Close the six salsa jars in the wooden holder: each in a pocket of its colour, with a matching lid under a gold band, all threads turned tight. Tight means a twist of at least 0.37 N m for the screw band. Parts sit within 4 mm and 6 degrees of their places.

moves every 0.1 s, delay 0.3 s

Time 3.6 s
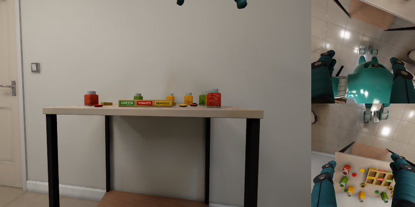C502 R533439313500600500401500487126t500425646i512574647m488574647e595417289 L466438293500600500599500513126t500575645i512426647m488426647e404416273 E492502

hold
R500498500 L500498500
R500493499e500495500 L500494499e500494499
R500487499e500488499 L500488499e500487497
R500482499501500500500e500482497 L500482499501500500500e501481496
R500478499e499479496 L500477499e502479496
R500473499e497476495 L500473499e504477496
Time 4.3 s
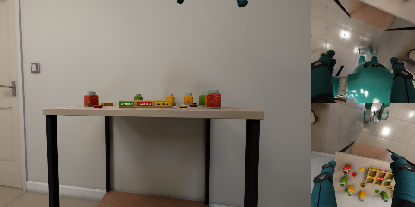C502 R533439312500600500401500487126t500425646i512574647m488574647e595418289 L466437293500600500599500513126t500575645i512426647m488426647e404416273 E492502

R500474499e497476495 L500474499e504477496
R500477499e499478496 L501477499e502478496
R500479500e500479496 L500479500e501478496
R500478500501500500500e500478496 L500478500501500500500e501478495
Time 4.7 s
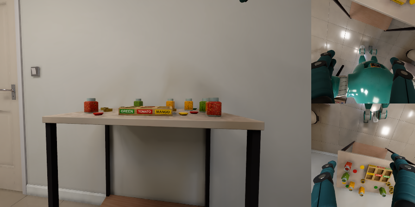C502 R533437311500600501401500487126t500425646i512574647m488574647e594417287 L466435291500600501599500513126t500575645i512426647m488426647e405416270 E492502

R500477499e500478496 L500478499e501478495
R500477499e500478496 L500478498e502477495
R500478499e499478496 L500478499e502478495
R500478499e500478495 L501478500e502478495
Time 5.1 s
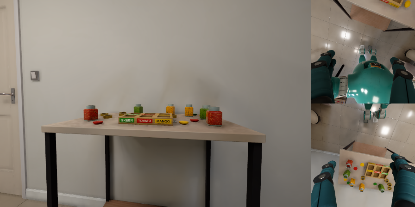C502 R533436310500600502401500487126t500425646i512574647m488574647e594417284 L466435290500600502599499513126t500575645i512426647m488426647e406416267 E492502

R501479499e500479495 L501479499e502478495
R501478499501500500500e500478495 L500479499501500500500e502478494
R500477499e498477493 L500477499e502477492
R499480499e498479493 L500480500e503479492
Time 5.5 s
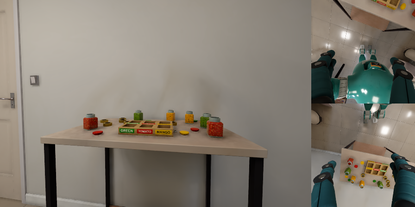C502 R534438308500600502401500487126t500425646i512574647m488574647e593418280 L466436288500600502599499513126t500575645i512426647m488426647e407417263 E492502

R500482501e497481493 L500482501e504481492
R500484502499500500500e496483493 L500484502499500500500e505482491
R500489503e496486495 L499489503e504485491
R500495504499500500500e496489493 L499495504499500500500e503489491
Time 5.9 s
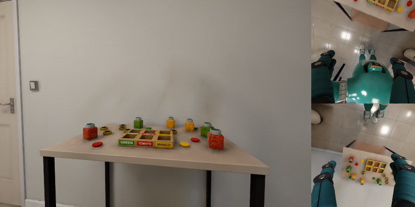C502 R534441306500600503401500487126t500425646i512574647m488574647e593421276 L467439286500600503599499513126t500575645i512426647m488426647e408420259 E492502

R499502505498500500500 L500501505498500500500e503495496
R499504504 L500503504
hold
hold
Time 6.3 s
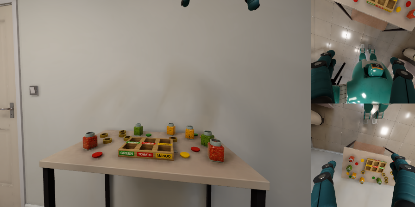C502 R534447306500600501401500487126t500425646i512574647m488574647e591425273 L466446287500600501599500513126t500575645i512426647m488426647e410424254 E492502

hold
L500499497
B505502497
R500500501 B515504493
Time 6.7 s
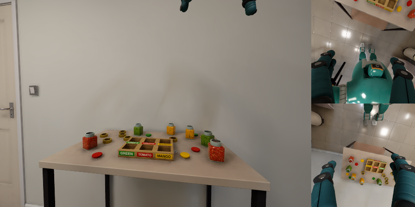C502 R534448307500600500401500487126t500425646i512574647m488574647e590425273 L466446288500600500599500513126t500575645i512426647m488426647e411423254 E492502

B526507488
B537510483
B545513479
B552515476
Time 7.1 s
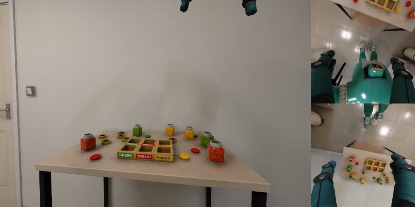C502 R534448307499600501401500487126t500425646i512574647m488574647e590425273 L466446287500600501599500513126t500575645i512426647m488426647e411424253 E492502

B558516473
B562517471
B563517470
B563517470
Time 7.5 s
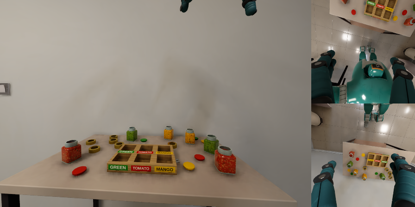C502 R534448307500600500401500487126t500425646i512574647m488574647e591425271 L466446287500600500599500513126t500575645i512426647m488426647e411424251 E492502

R501499499 B561517471
B557516473
B552514475
B545512478
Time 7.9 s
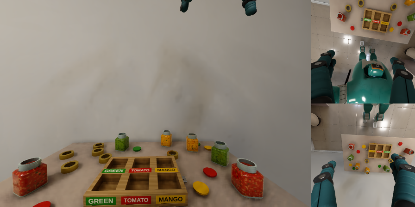C502 R534448307500600500401500487126t500425646i512574647m488574647e591425271 L466446288500600500599500513126t500575645i512426647m488426647e412423250 E492502

L501499499 B536510483
B527508488
B516505492
B506502497
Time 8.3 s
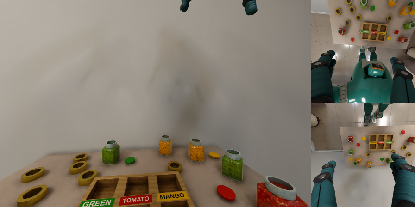C502 R534448308500600500401500487126t500425646i512574647m488574647e591425271 L466446288500600500599500513126t500575645i512426647m488426647e411423251 E492502

hold
hold
hold
hold
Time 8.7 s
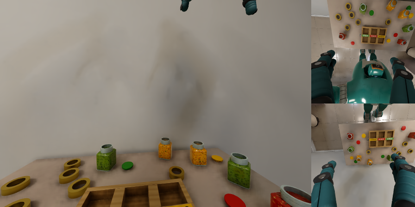C502 R534448307500600500401500487126t500425646i512574647m488574647e591425273 L466446288500600500599500513126t500575645i512426647m488426647e411423254 E492502

hold
hold
hold
hold
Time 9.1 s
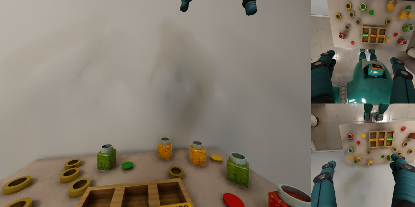C502 R534448307500600500401500487126t500425646i512574647m488574647e591425273 L466446288500600500599500513126t500575645i512426647m488426647e411423254 E492502

hold
E501503
E505521
E512551
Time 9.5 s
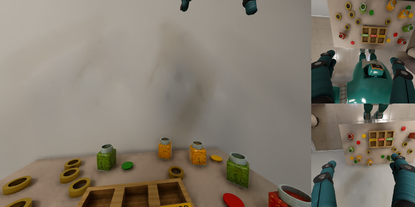C502 R534448307500600500401500487126t500425646i512574647m488574647e590425273 L466446287500600500599500513126t500575645i512426647m488426647e411423254 E492502

E519582
E524601
E524602
E519582
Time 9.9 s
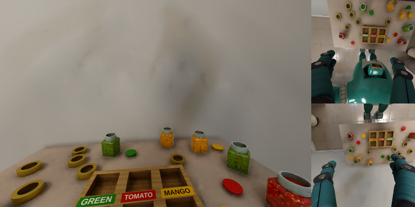C509 R536445306500600500400500490126t500425646i512574647m488574647e592422270 L468443288500600500599500510126t500575645i512426647m488426647e411421257 E494509

hold
hold
hold
hold
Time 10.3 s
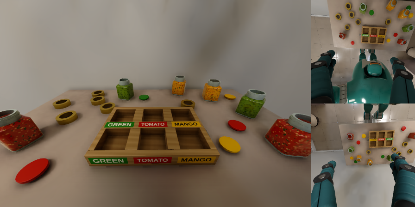C532 R543436303500600500400500500126t500425646i512574647m488574647e595414262 L474435292500600500600500501126t500575645i512426647m488426647e414412266 E499532

hold
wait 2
R500512500500498500500t500506500i500494500m500494500e505499496 L500512500500499500500t500494500i500506500m500506500e493500496
R500526500500495500500t500512500i500488500m500488500e510499491 L500525500500498500500t500488500i500512500m500512500e488500494
R501538499500493500500t500511500i500489500m500489500e514504493 L498537500500496500500t500488500i500512500m500512500e485501493
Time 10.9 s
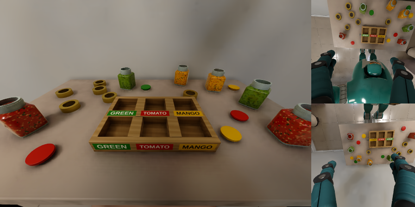C535 R544435303500600500400500501126t500425646i512574647m488574647e596413262 L474434293500600500600500500126t500575645i512426647m488426647e415411267 E500535

R502546498500491500500t500509499i500490499m500490499e517511496 L497545500500495500500t500490500i500511500m500511500e482506495
R506551498500490500500t500507500i500489500m500489500e520518499 L492549501500495500500t500493500i500511500m500511500e480514500
R510550496500490500500t500506500i500489500m500489500e522520498 L485548502500495500500t500495500i500511500m500511500e477518500
R515549493500490500500t500506500i500488500m500488500e523521495 L478546502500495500500t500495500i500511500m500511500e473519497
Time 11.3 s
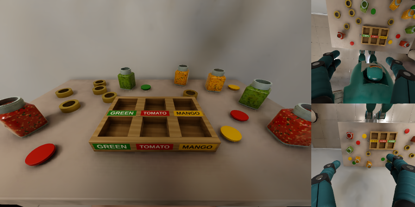C535 R544448303500600500400500493108t500437646i512562647m488562647e599413259 L474446293500600500600500504108t500563646i512438647m488438647e411411265 E500535

R518547491500490500500t500507500i500489500m500489500e524519491 L473543502500495500500t500494500i500511500m500511500
R520545490500490500500t500507500i500489500m500489500e525522490 L469540502500495500500t500492500i500511500m500511500
R522546489499490500500t500508500i500495500m500495500 L467540502500495500500t500491500i500504500m500504500
R523545489500490500500t500509500i500496500m500496500 L467538502500495500500t500491500i500504500m500504500
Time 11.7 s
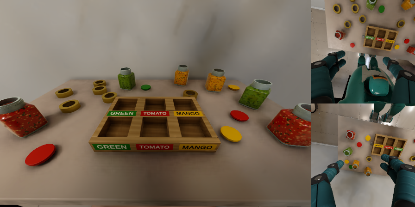C535 R549470301500600500403500477086t500445646i512548647m488548647e609422258 L467467293500600500599500512087t500556646i512451647m488451647e401418265 E500535

R523545489500491500500t500509500 L467538502500495500500t500491500
R523544489500491500500t500501500i500496500m500496500 L467539503500495500500t500500499i500504500m500504500
R523545489500490500500t500512498i500487498m500487498 L466539503500495500500t500489498i500513498m500513498
R523545489500490500500t500503500i500497500m500497500 L467538503500495500500t500498500i500502500m500502500
